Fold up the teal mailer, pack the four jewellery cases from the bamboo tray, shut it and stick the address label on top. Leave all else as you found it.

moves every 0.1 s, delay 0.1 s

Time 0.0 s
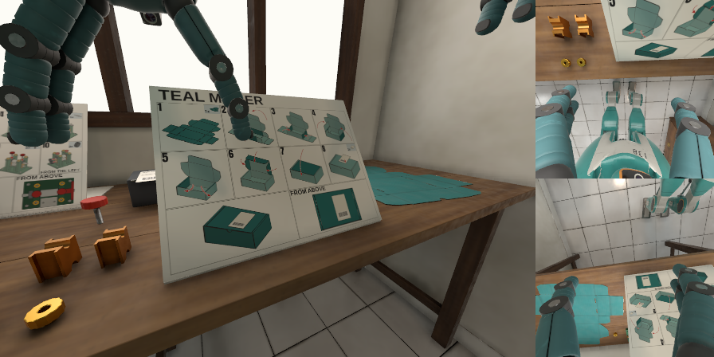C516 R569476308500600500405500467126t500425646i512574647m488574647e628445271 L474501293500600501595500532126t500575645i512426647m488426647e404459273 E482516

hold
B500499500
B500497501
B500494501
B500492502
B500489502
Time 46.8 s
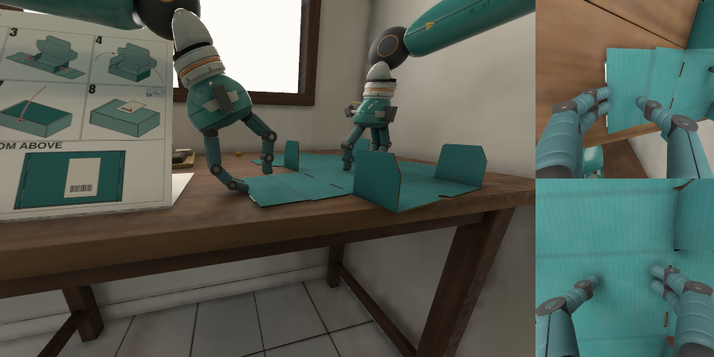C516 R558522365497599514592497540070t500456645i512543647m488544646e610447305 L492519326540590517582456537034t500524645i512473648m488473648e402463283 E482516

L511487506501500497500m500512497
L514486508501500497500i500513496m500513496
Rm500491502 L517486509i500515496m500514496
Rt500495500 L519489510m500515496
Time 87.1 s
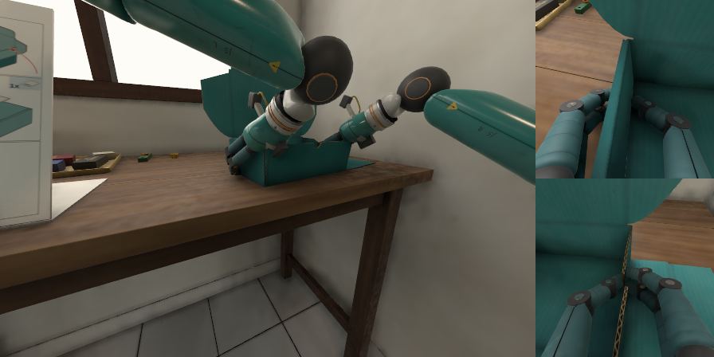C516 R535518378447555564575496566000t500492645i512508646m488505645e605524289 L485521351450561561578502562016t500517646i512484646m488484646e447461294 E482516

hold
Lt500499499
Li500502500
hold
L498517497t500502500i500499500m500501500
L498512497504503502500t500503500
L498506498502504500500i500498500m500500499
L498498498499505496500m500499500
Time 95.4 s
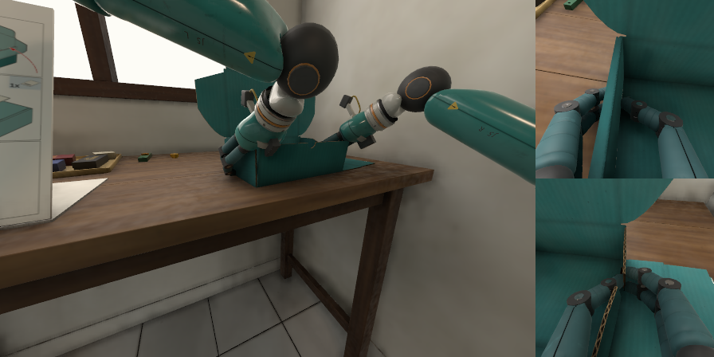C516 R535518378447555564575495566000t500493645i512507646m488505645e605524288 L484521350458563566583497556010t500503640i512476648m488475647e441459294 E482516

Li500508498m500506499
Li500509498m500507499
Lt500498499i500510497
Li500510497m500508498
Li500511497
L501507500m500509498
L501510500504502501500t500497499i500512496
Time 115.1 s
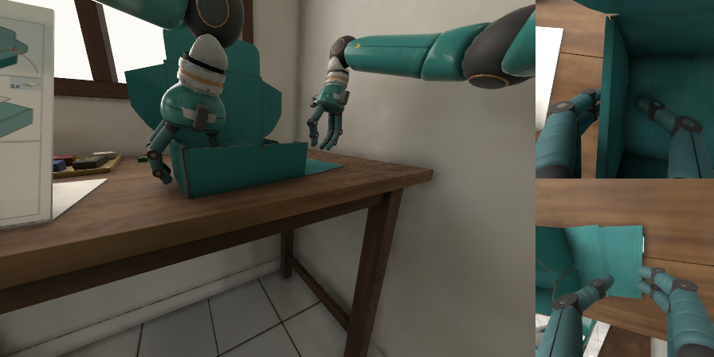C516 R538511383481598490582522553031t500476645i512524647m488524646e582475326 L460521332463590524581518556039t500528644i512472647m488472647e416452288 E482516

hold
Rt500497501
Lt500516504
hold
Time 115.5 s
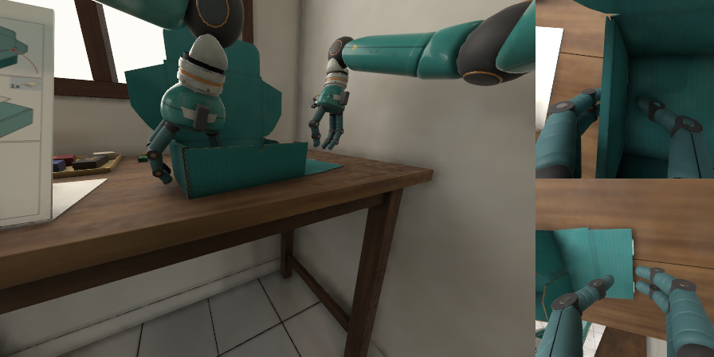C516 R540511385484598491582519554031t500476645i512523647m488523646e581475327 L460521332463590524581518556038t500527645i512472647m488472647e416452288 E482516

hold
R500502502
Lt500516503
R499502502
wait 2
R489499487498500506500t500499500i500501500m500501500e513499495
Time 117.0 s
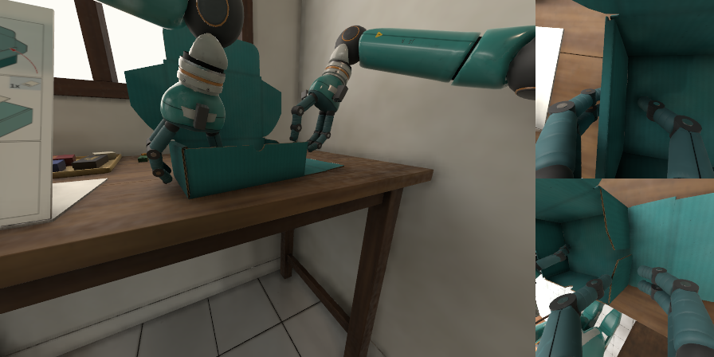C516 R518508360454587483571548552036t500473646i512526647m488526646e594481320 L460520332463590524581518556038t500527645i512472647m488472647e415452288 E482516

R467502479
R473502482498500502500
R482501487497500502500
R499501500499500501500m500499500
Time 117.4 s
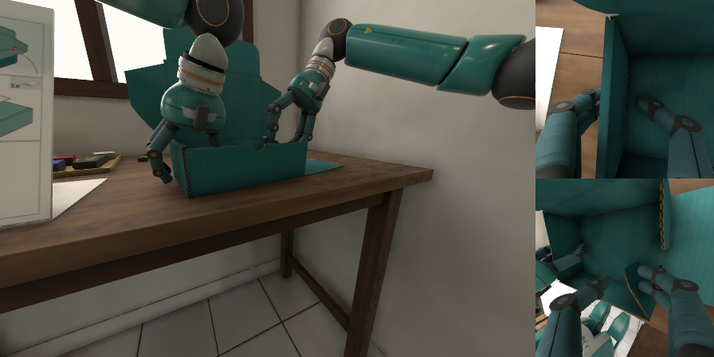C516 R506508351451585481569551552036t500473646i512526647m488527647e591484321 L460520332463590524581518556038t500527645i512472647m488472647e416452288 E482516

R514500513501500499500
R527500522501500498500m500499500
R534500526501500498500m500499500 Lt500516503
R534502530501500495500 Lt500516503
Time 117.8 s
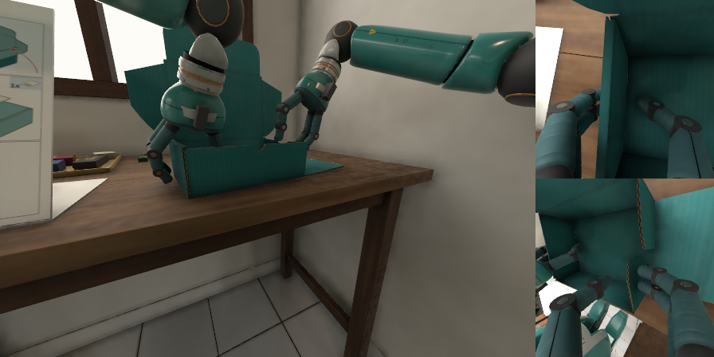C516 R513508356453586482570549552036t500473646i512526647m488526647e592483321 L460520332463590524581518556038t500527645i512472647m488472647e416452288 E482516

R531503533502500492500t500501500i500499500 Lt500517502
R528505535503501489500t500504499i500497499m500497499
R527506536504501487500t500502500i500498500m500498500
R526506536504501486500t500503500i500497500m500498500 Lt500516503
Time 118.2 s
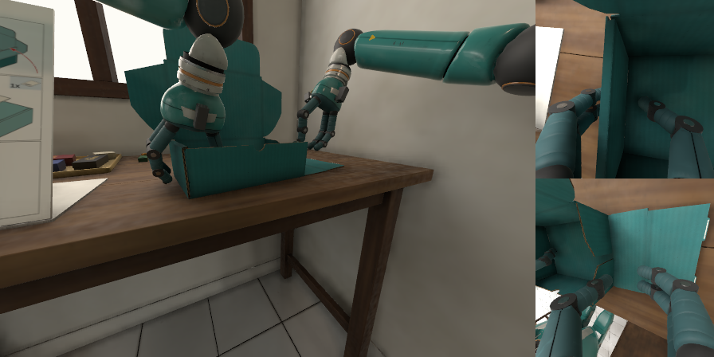C516 R527509370464592485576539553032t500475645i512524646m488524646e591479322 L460521332463590524581518556039t500528644i512472647m488472647e416452288 E482516

R524506534504501486500t500501500i500499500
R520506530504501488500t500503500i500498500m500498500
R517505525504501491500t500499500i500500501m500500501
R510503515502500495500t500499500i500500501
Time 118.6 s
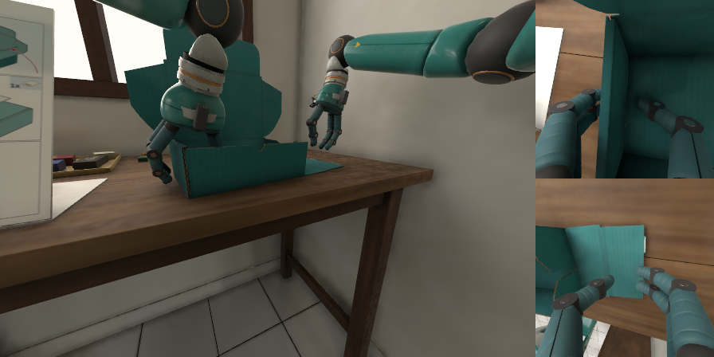C516 R538511383481598490582522553028t500477645i512523646m488523646e584474326 L460521332463590524581518556039t500528644i512472647m488472647e416452288 E482516

Ri500501500
Ri500500499
Rm500500499
R499503501 Lt500515504
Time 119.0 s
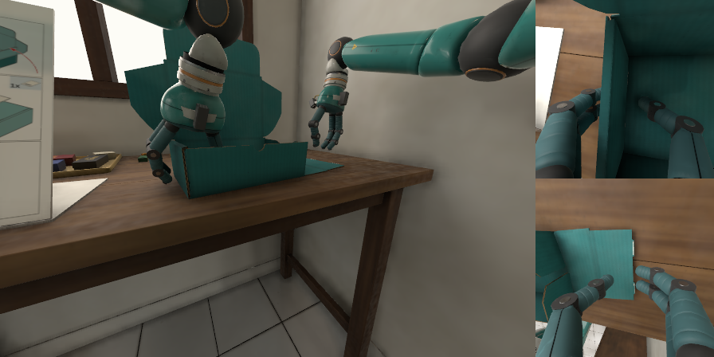C516 R540511385483598491582519553030t500476645i512523647m488523647e581473327 L460521332463590524581518556039t500528644i512472647m488472647e416452288 E482516

R499512501
R499521501
R499524500
R499520500
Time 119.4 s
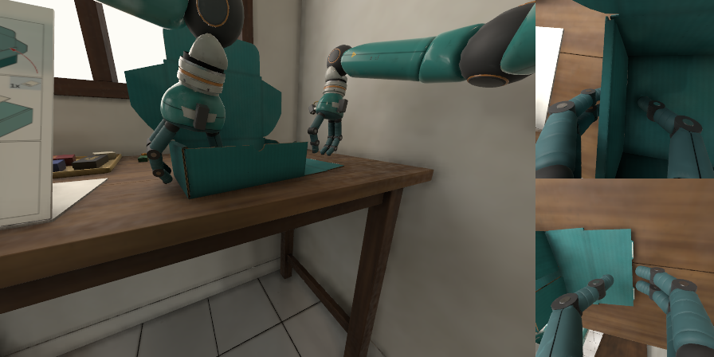C516 R539517385483598491582519553030t500476645i512523646m488523646e582475326 L460521332463590524581518556038t500527645i512472647m488472647e416452288 E482516

R499512501
hold
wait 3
R500502501
R500503501
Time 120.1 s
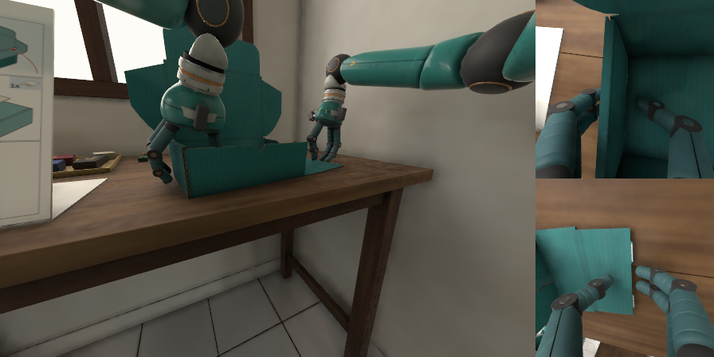C516 R539521385483598491582519553030t500476645i512523646m488523646e583478326 L460521332463590524581518556038t500527645i512472647m488472647e416452288 E482516

R500503502
R500503502
R499504501
Rm500500501
hold
Ri500500501
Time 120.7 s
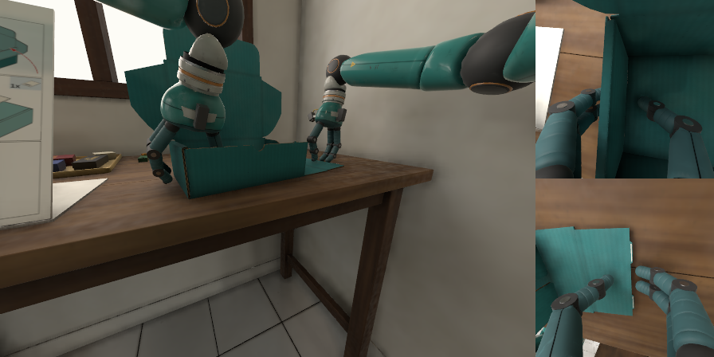C516 R539521385484598492582518553030t500476645i512523646m488523646e583478326 L460521332463590524581518556038t500527645i512472647m488472647e416452288 E482516

hold
Rm500501501
R497504500
R495504498m500501501 Lt500516504
R494504498 Lt500516504
R496504499 Lt500516503
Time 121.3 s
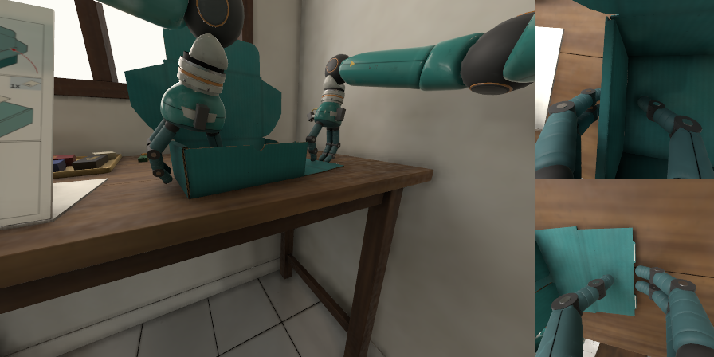C516 R538521384484598492582518554030t500476645i512523647m488523647e583478326 L460520332463590524581518556038t500527645i512472647m488472647e416452288 E482516

R496504499
hold
R498504500i500500499
R497504499
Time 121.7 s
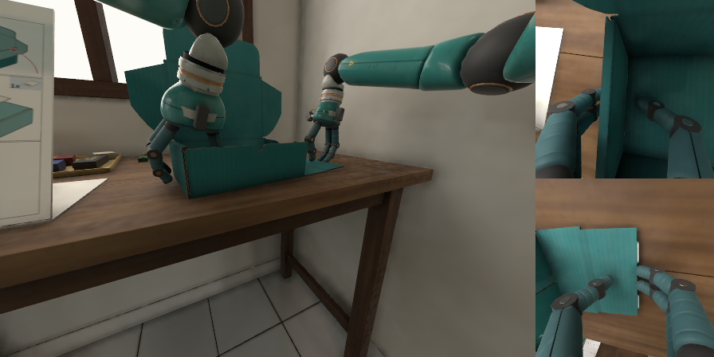C516 R537521384484598492583518553031t500476645i512523647m488524647e583478326 L460520332463590524581518556038t500527645i512472647m488472647e416452288 E482516

hold
R497504500
hold
hold
R498504500m500498500
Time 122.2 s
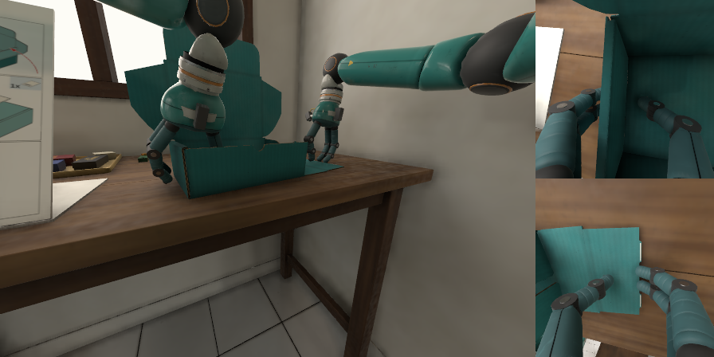C516 R537521384484598492583518554031t500476645i512523646m488525647e583478326 L460520332463590524581518556038t500527645i512472647m488472647e416452288 E482516

hold
Lt500517502
R498504500i500500501m500497500
R497504500
R496504499m500496500 Lt500516503
hold
Ri500498500
R496505499m500494499
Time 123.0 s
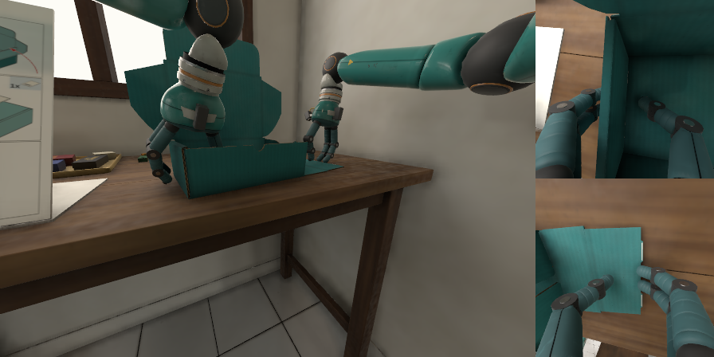C516 R536521383484598492583518554032t500476645i512524647m488526647e583478326 L460521332463590524581518556039t500528644i512472647m488472647e416452288 E482516

hold
Rm500493499
Ri500497499
Ri500496499m500492498
hold
R497504500497500503500m500491498
R497502500495500506500i500495499
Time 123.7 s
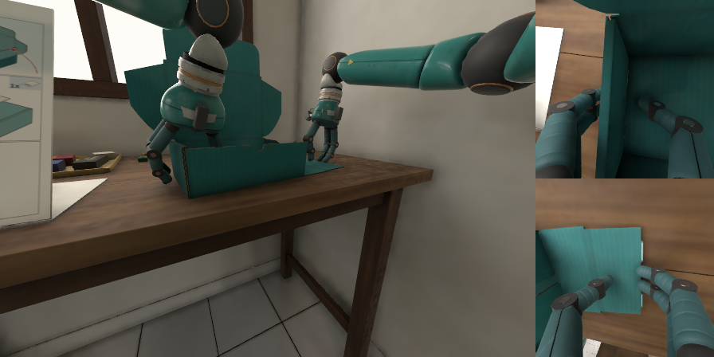C516 R536521383484598492583517553032t500476645i512525647m488525647e583478326 L460521332463590524581518556039t500528644i512472647m488472647e415452288 E482516

R497501500493499508500
R497500500492499509500m500491498 Lt500516504
R497498501491500510500 Lt500516504
R498496501491500513500i500494499m500490497
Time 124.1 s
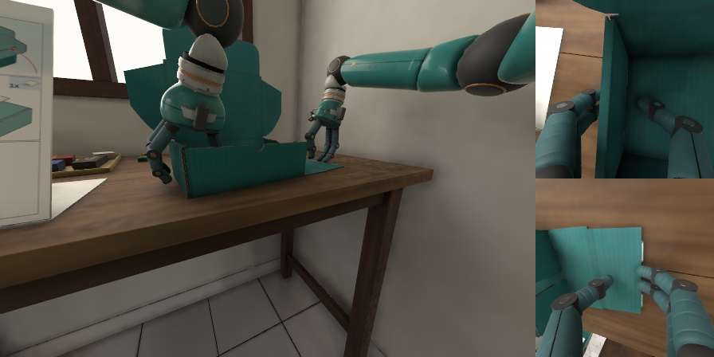C516 R536520383475596485580529552032t500476645i512525647m488525647e581478326 L460521332463590524581518556038t500527644i512472647m488472647e415452288 E482516

R497493500492499512500i500493499m500489497
R496491499495499508500m500488497
R493489498497500504500i500492498
R491488497498500503500i500491498m500487496
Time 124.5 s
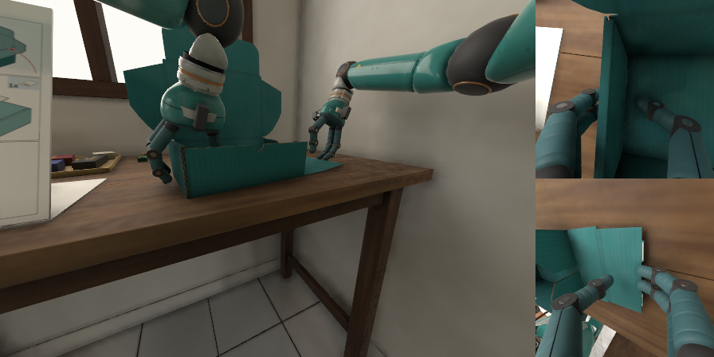C516 R537517383462589476575545548033t500476645i512526647m488526647e578478327 L460521332463590524581518556037t500526645i512472647m488472647e415452288 E482516

R488487495
R485487493498499502500i500490498m500486496
R483489492i500490498m500486496 Lt500518504
R482492491i500490498m500486496
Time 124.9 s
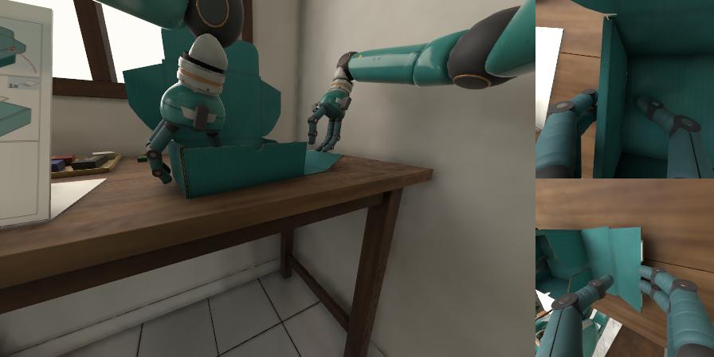C516 R535511382461589475575546548032t500476645i512525647m488525647e578475328 L460521332463590524581519556037t500526645i512472647m488472647e415452288 E482516

R481495490m500486497
R481499490m500489498 Lt500520503
R484502493i500500501m500495500e501502499
R489504496i500505503m500500501e502499499 Lt500520503
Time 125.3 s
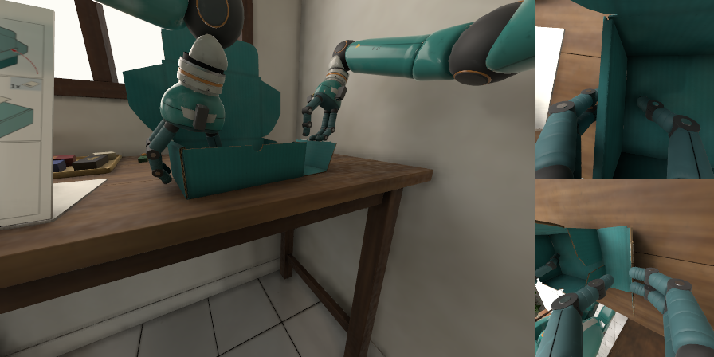C516 R530506379461588475574547548019t500476645i512512643m488512643e579475328 L460521332463590524581519556037t500526645i512472647m488472647e416452288 E482516

R494503498499500500500i500508503m500504502e503496499
R498500501501500498500i500511504m500507503e501496500
R503498505i500513505m500509504
R510496509500500499500i500513505m500510504
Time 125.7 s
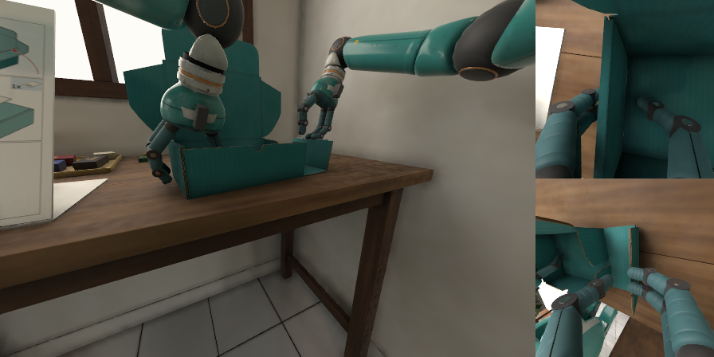C516 R528505378462589475575546548020t500476645i512514643m488512644e580473327 L460521332463590524581519556037t500526645i512472647m488472647e416452288 E482516

R514496510503500501500t500498500i500512503m500509502 Lt500520503
R514497506510501503500i500504500 Lt500520503
R513500502515501504500t500497500m500505500 Lt500520502
R513500501516501505500 Lt500521502
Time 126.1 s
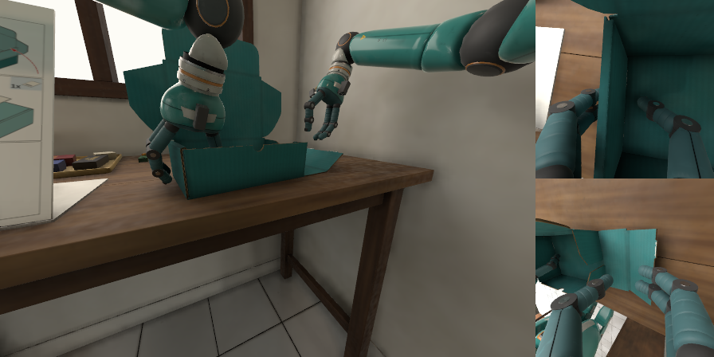C516 R533503380460590482574543551034t500475645i512528648m488523647e584472326 L460521332463590524581518556037t500526645i512472647m488472647e416452288 E482516

R513508503512500505500
R513522507
R511525508
R505514505
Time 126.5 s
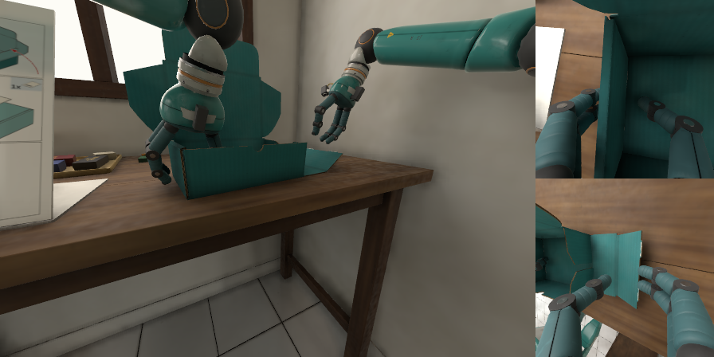C516 R538506382456590498572537558036t500473645i512526647m488526647e596475320 L460521332463590524581519556038t500527644i512472647m488472647e416452288 E482516

R501504502
hold
hold
R499508501 Lt500520504
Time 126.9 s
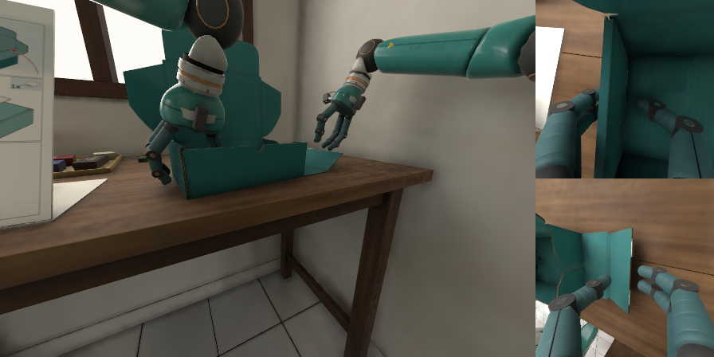C516 R540510383456590497572538558037t500473645i512526647m488526647e596476319 L460521332463590524581519556038t500527644i512472647m488472647e416452288 E482516

R498515500
R498518500
R497516500i500499499m500499499
R493513497t500504499i500496499m500496499
